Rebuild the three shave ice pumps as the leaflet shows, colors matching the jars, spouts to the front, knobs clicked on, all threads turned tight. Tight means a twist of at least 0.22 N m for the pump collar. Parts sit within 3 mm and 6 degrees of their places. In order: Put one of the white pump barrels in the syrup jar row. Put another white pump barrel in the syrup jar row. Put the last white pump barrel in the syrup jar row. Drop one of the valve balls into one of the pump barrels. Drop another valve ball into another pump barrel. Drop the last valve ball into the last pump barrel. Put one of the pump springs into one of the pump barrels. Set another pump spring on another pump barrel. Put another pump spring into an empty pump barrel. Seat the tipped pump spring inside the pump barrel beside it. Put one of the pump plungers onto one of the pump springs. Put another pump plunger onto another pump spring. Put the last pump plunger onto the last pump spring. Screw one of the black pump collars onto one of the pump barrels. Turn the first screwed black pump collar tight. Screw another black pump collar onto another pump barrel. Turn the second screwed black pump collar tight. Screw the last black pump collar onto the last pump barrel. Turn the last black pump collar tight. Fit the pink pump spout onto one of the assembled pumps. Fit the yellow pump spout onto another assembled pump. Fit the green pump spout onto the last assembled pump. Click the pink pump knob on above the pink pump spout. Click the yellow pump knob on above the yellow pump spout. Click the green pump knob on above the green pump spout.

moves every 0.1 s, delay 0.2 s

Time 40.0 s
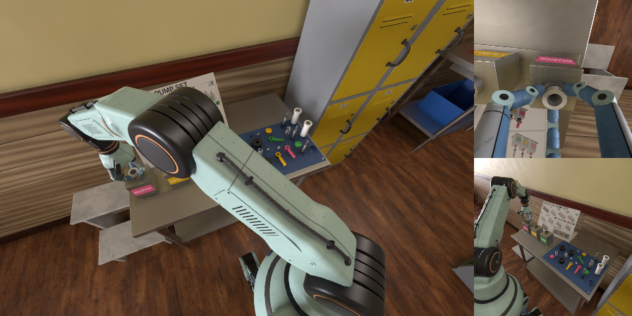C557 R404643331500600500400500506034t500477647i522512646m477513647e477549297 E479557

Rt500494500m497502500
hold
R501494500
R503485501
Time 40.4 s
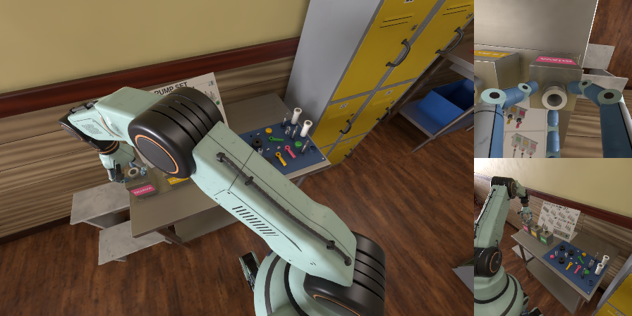C557 R404643331500600500400500506050t500467647i528516646m471517647e477549297 E479557

R513479505
R529480512
R543485517
R548490518500500500500
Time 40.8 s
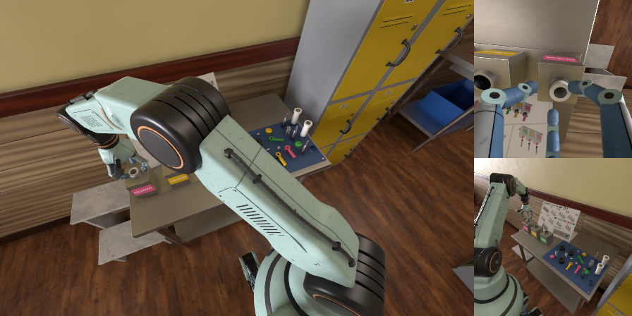C557 R408637333500600500400500506050t500467647i528517646m471516647e480545296 E479557

R549495519
R550497519
R550499520
R549500520
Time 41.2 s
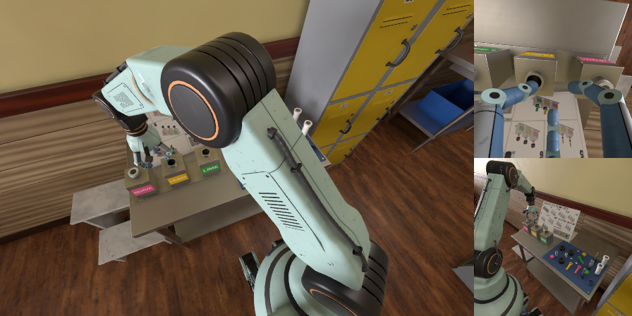C557 R429633341499600500400499506050t500467647i528517646m471516647e493532298 E479557

R549500519
R550500519
R550500519
R549499519
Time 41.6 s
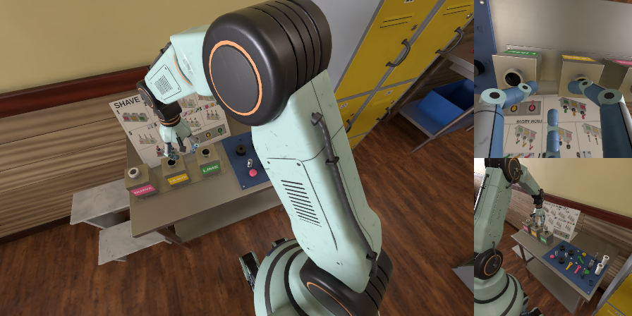C557 R451633350499600500400499506050t500467647i528517646m471516647e505525300 E479557

R549499519
R550500519
R549500519
R549500520
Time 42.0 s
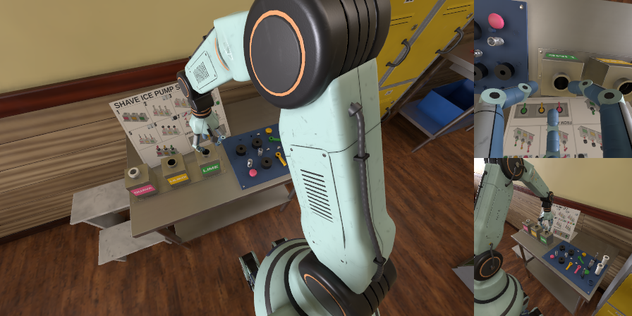C557 R473633358499600499400499506050t500467647i528517646m471516647e516521301 E479557

R550500520
R550500519
R549500519
R550500519
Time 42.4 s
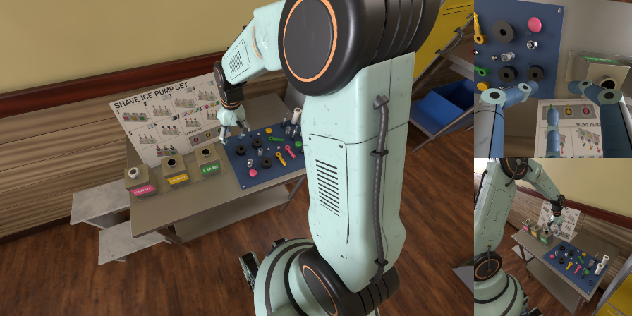C557 R492633366499600500400499506050t500467647i528517646m471516647e524519303 E479557

R550500519
R549500519
R549500519
R550500520
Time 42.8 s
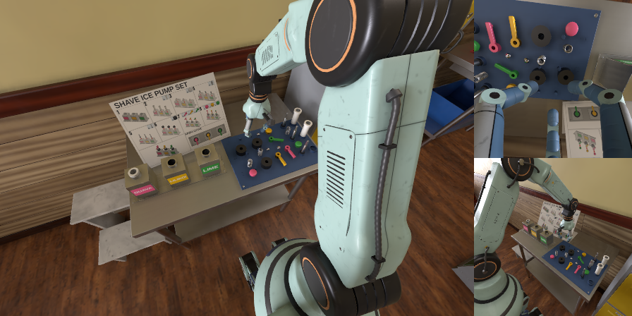C557 R517633376499600499400499506050t500467647i528517646m471516647e532519306 E479557

R549500520
R549500520
R549500519
R550500519
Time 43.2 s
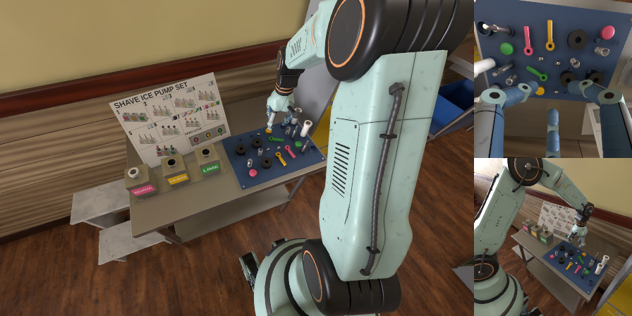C557 R538633385499600499400499506050t500467647i528517646m471516647e540521311 E479557

R550501519
R550503519
R548505519
R545508518
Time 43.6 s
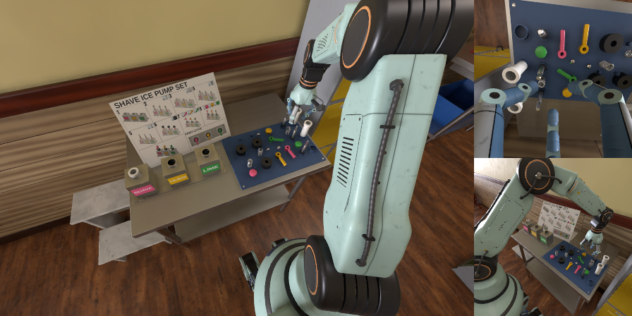C557 R560633393499600499400499506050t500467647i528517646m471516647e549526318 E479557

R535512514
R520515508
R509513504
hold
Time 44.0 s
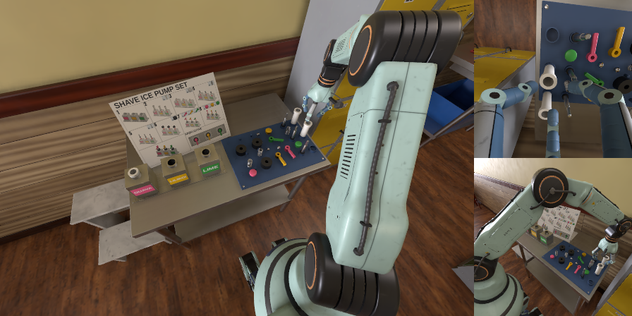C557 R578637400499600499400499506050t500467647i528517646m471516647e557534325 E479557

R500501500
hold
hold
R500508500
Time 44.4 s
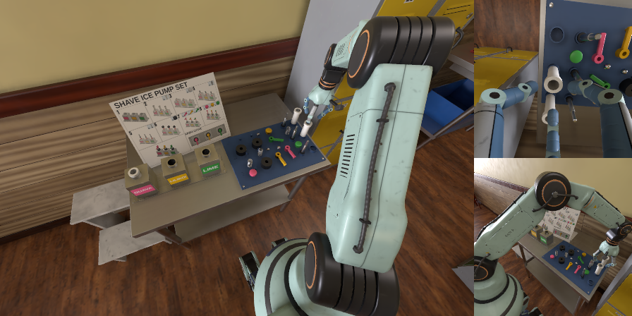C557 R579640401499600500400499506050t500467647i528517646m471516647e559537326 E479557

R500517500
R500522500
R500521500t500505500i496498500m504498500
R500515500
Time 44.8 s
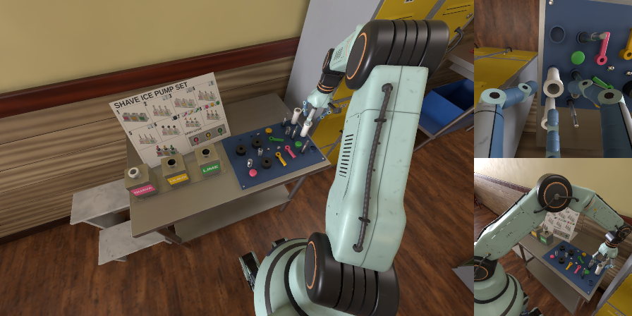C557 R579645401499600500400499506050t500467647i528517646m471516647e559538328 E479557

R500509500t500505500i496498500m504498500
R500504500t500505500i496498500m504497500
R500502500t500505500i496498500m504497500
Rt500505500i496498500m504497500
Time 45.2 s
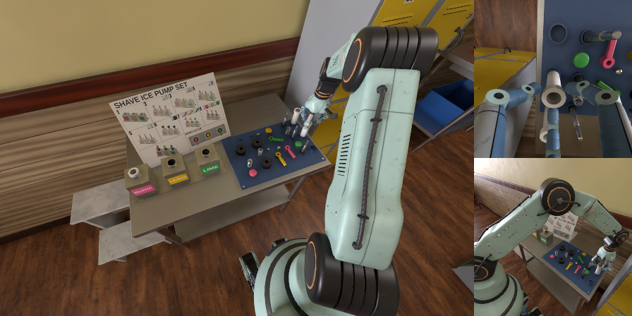C557 R579651401499600500400499506041t500472647i525515646m475514647e560541330 E479557

Rt500505500i496498500m505498500
Rt500505500i496497500m505498500
Rt500503498i496497498m505498498
R500499500t500508496i490494495m510493495
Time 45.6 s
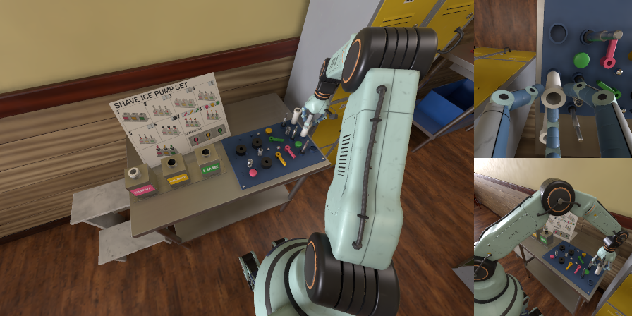C557 R579651401499600500400500506032t500477647i522513647m479512647e560541330 E479557

R500491500t500512494i484490492m516490491
R499480499t500513494i484491492
R496467498
R492458496
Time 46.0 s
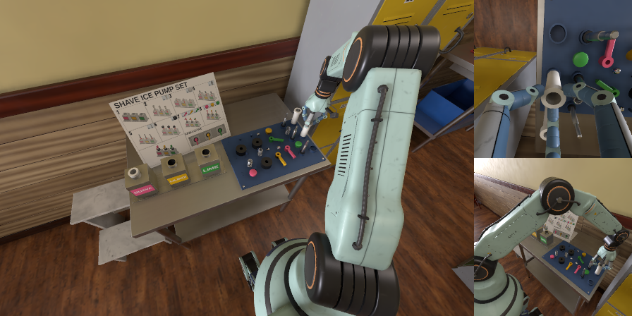C557 R579648401499600500400499506029t500478646i520512646m480511646e560540329 E479557

R482455493
R472458489
R463465486
R458473484
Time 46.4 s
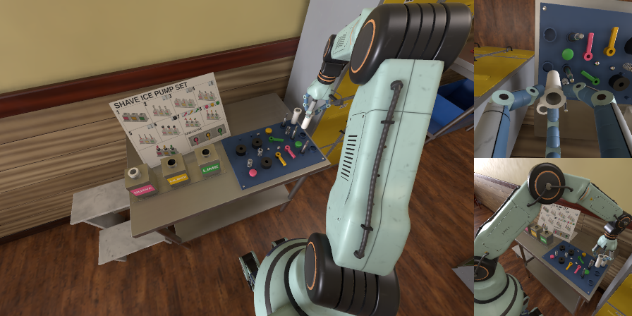C557 R573630398500600500400500506029t500478646i520512646m480511646e556532323 E479557

R454482482
R452487481
R451491481
R450494481
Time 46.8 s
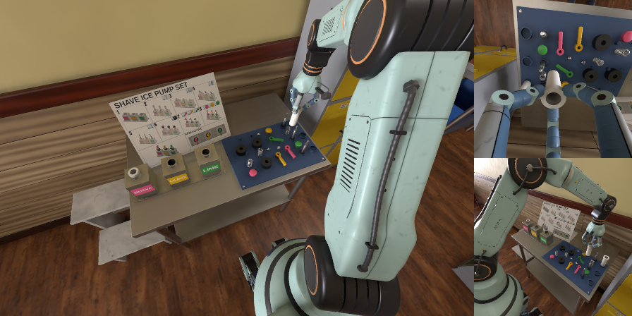C557 R554620391500600500400500506029t500478646i520512646m480511646e548522312 E479557

R449496481
R450496481
R450496481500500500500
R450495481
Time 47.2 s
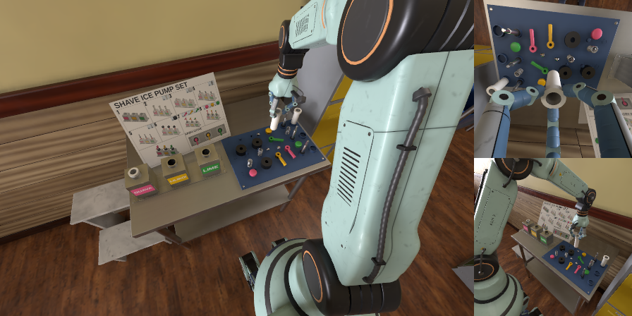C557 R532617382500600500400500506029t500478646i520512646m480511646e540517304 E479557

R450495480
R451496481
R450496481
R450496481
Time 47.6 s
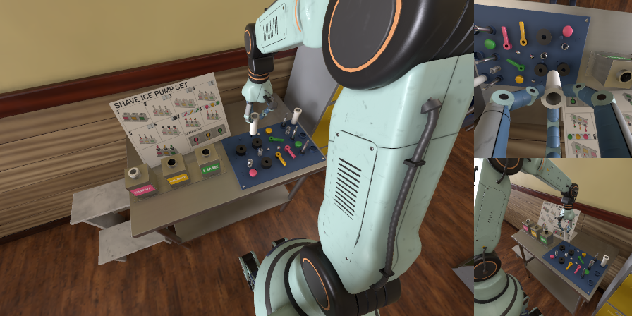C557 R510615373501600500400501506029t500478646i520512646m480511646e533514298 E479557

R450495481
R450495481
R451496481t500512495i486490493m514490493
R451496481
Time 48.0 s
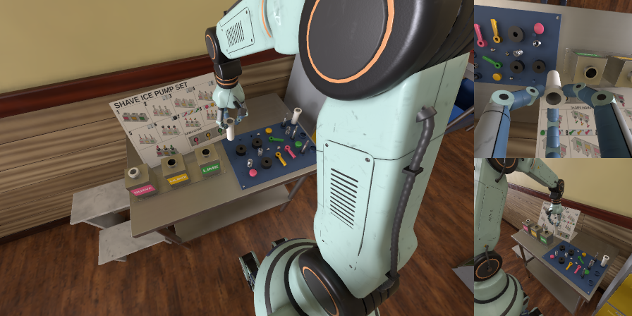C557 R488613365501600500400501506029t500478646i520512646m480511646e527514295 E479557

R450496481
R450496481
R449497480
R450498480
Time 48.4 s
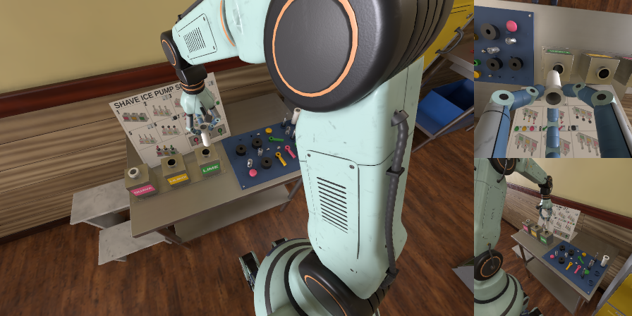C557 R466611356501600500400501506029t500478646i520512646m480511646e520515294 E479557

R451500481
R453503482
R463509486
R475513491
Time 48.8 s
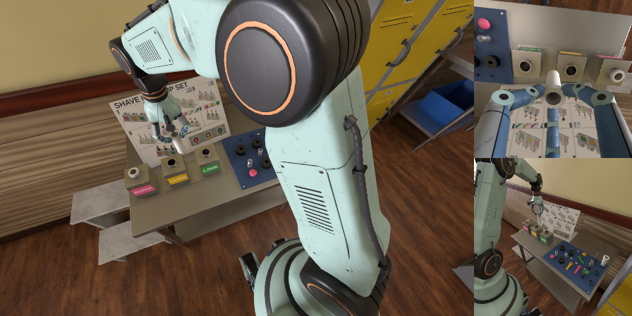C557 R444610347501600500400501506029t500478646i520512646m480511646e509520295 E479557

R488511496
R497506499
R500502500
R500501500500500501500
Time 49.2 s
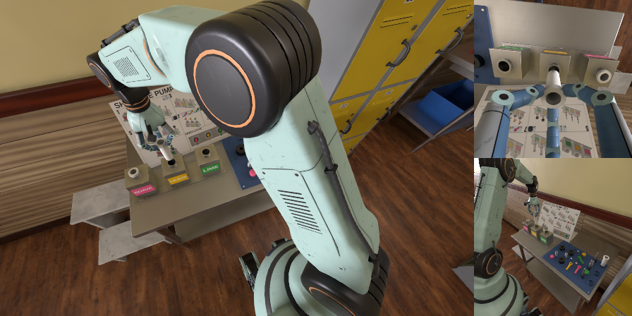C557 R435615344501600500400501506029t500478646i520512646m480511646e502524296 E479557

hold
hold
R501505500500505500500
R501510500500510500500
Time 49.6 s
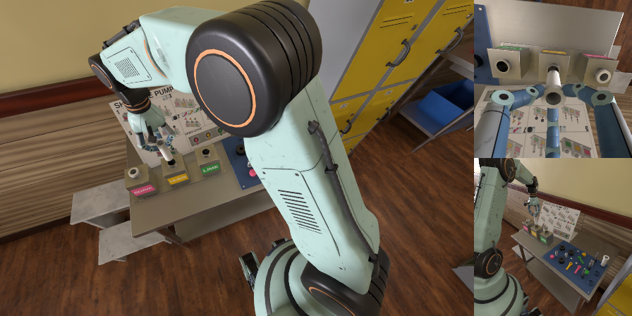C557 R435616344500600500400500506029t500478646i520512646m480511646e502524296 E479557

R500512500500511500500
R500512500500511500500
R500512500500512500500
R500513500500511500500
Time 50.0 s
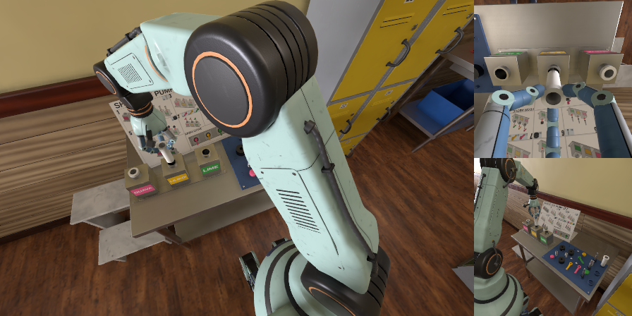C557 R435620344500600500402500520029t500478646i520512646m480511646e501525296 E479557

R500517500500511500500
R500523500500511500500
R500532500500510501500
R500537500500509501500
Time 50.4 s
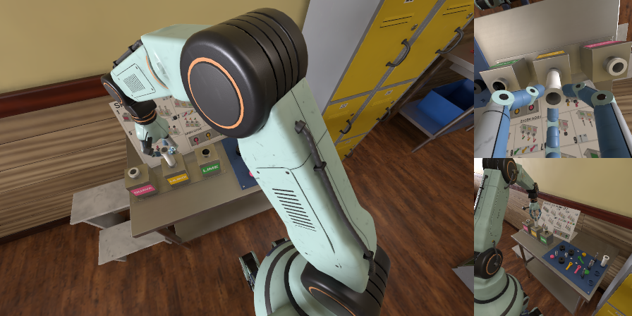C557 R435627344500600500407500536029t500478646i520512646m480511646e500527297 E479557

R500532500500506500500
R500523500t500509497i489493495m511492495
R500513500t500503499i496497499m504497499
R500505500t500499500i501501500m499501500
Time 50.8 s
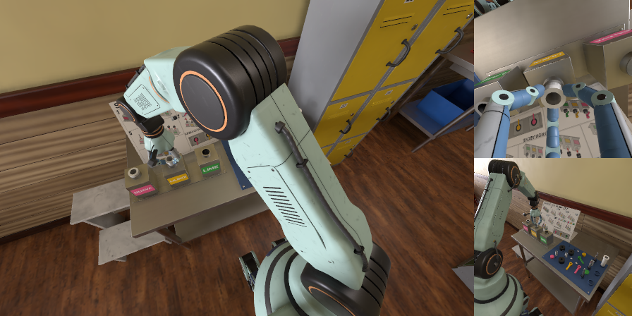C557 R435640344500600500411500546029t500478646i520512646m480511646e496532300 E479557

R500501500t500497500i503502500m498502500
Rt500495500i504502500m496503500
Rt500490500i508505500m492505500
Rt500492500i506503500m493504500
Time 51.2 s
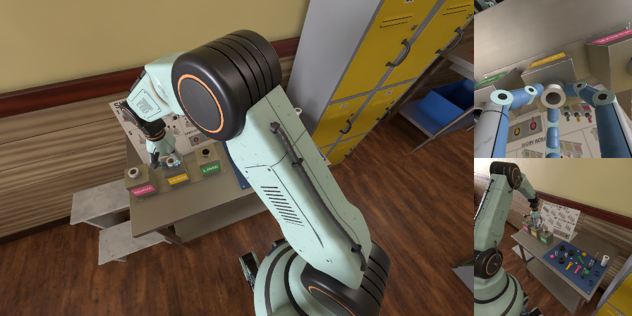C557 R435643344500600500411500546034t500475647i522513646m478512647e495533301 E479557

Rm496503500
Rt500499500
R501494500
R502483501
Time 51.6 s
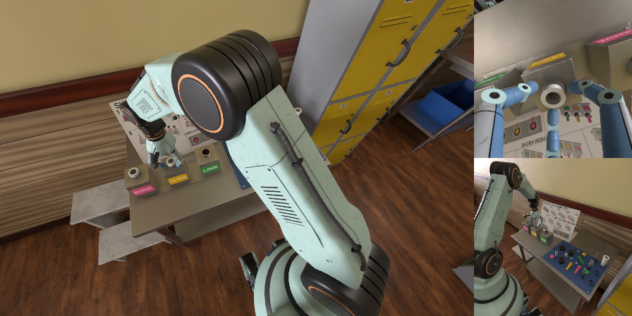C557 R435643344500600500411500546050t500467647i528516646m472516647e495533301 E479557

R511476506
R526475515
R538480522
R545487525
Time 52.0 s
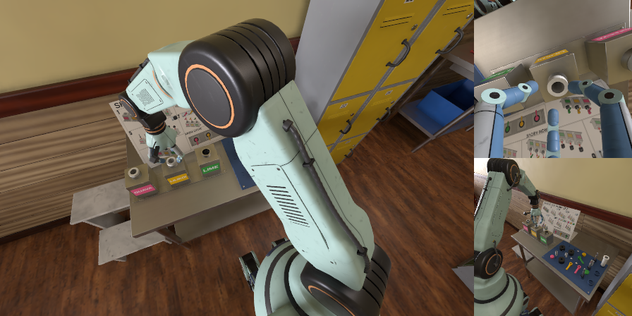C557 R439636346500600500411500546050t500467647i529517646m472517647e498530300 E479557

R547493526
R548497527
R548499527
R548500527
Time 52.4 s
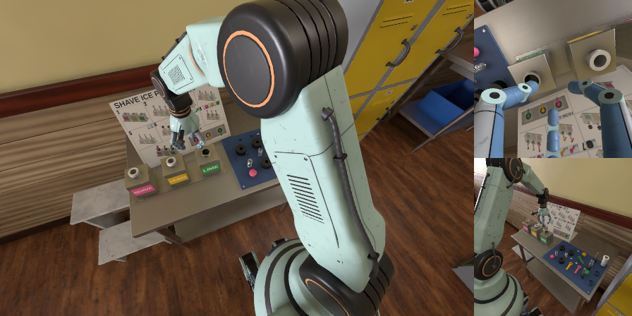C557 R458630357499600500411500546050t500467647i529517646m472517647e509524302 E479557

R548501527
R548501527
R547501527
R548501527
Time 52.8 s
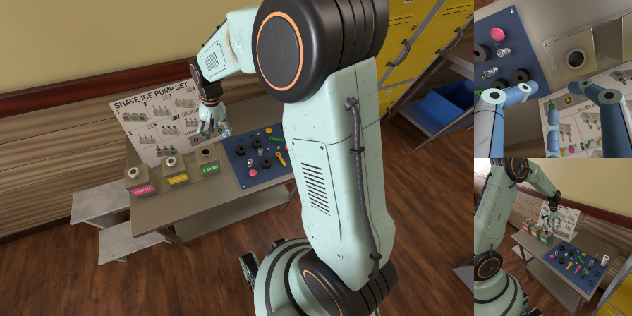C557 R477631367499600500411500546050t500467647i529517646m472517647e518522305 E479557

R548501527
R547501527
R547501527500499499500
R547501527
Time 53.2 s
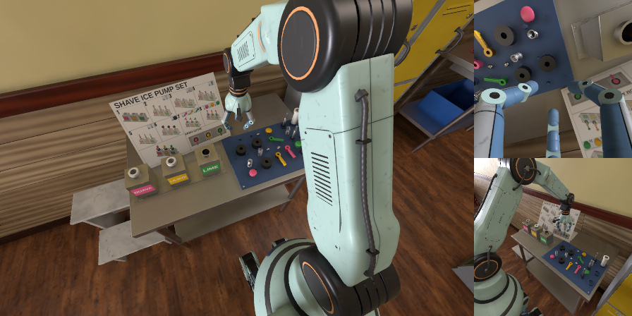C557 R500631381499600500411499546050t500467647i529517646m472517647e525523310 E479557

R548501526
R548501527
R547501527
R548502527
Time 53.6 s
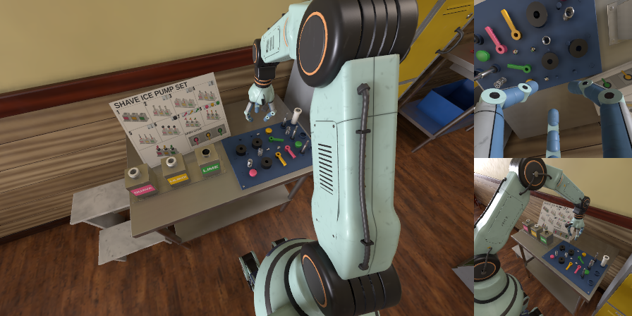C557 R521631393499600499411500546050t500467647i529517646m472517647e533527317 E479557

R548501527
R548501527
R548502527
R547504527
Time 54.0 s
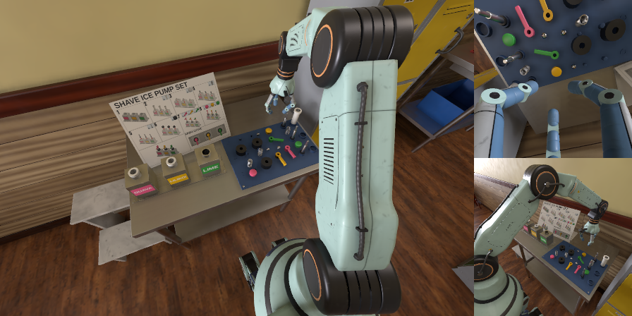C557 R542632405499600499411500546050t500467647i529517646m472517647e542533324 E479557

R546506526
R544510525
R534513520
R520516512
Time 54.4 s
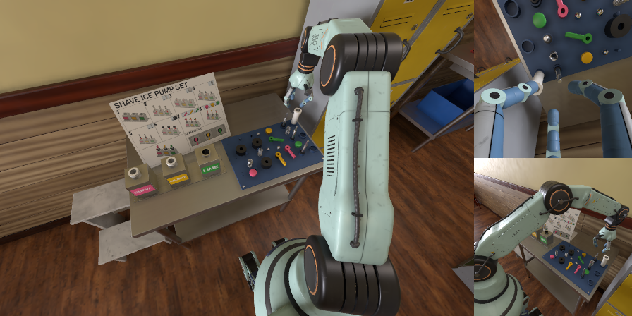C557 R563634417499600499411500546050t500467647i529517646m472517647e551545333 E479557

R509513505501500499500
hold
R500501500
hold
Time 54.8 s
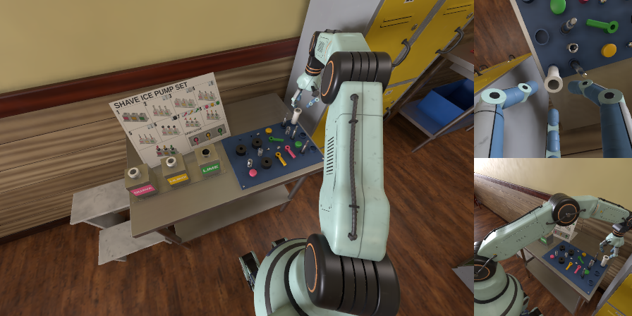C557 R571640422500600500411500546050t500467647i529517646m472517647e557555339 E479557

hold
R499509500
R499518500
R500522500
R500521500t500505500i496498500m504497500
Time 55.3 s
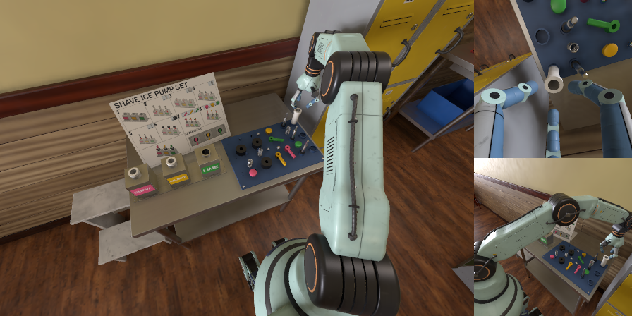C557 R571641422500600500411500546050t500467647i529517646m472517647e557555339 E479557

R500515500
R500509500t500505500m504497500
R500504500t500505500i496498500m505497500
R500502500t500505500i496498500
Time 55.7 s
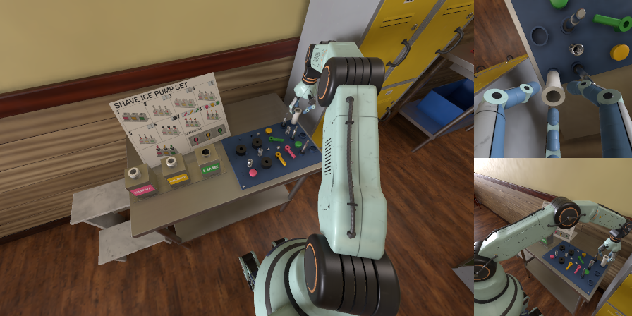C557 R571650422500600500411500546044t500470647i526515646m474515647e557558340 E479557

Rt500505500m505497500
Rt500505500i496498500m505497500
Rt500501500i497498501m502499500
Rt500502499i499499500m502499499
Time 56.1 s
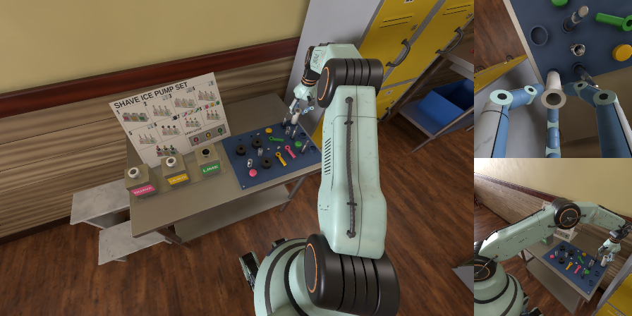C557 R571651422500600500411500546034t500476647i522513646m479512647e557559341 E479557

R500499500t500507497i493496497m508495496
R500492500t500512495i488493494m514492493
R500482499t500510496m513492494
R497470497i489494495
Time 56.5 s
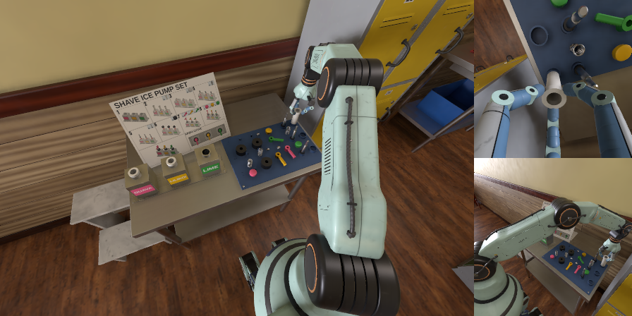C557 R571651422500600500411500546031t500477647i521512647m480512647e557559341 E479557

R493460495
R484457490
R475461485
R468466480
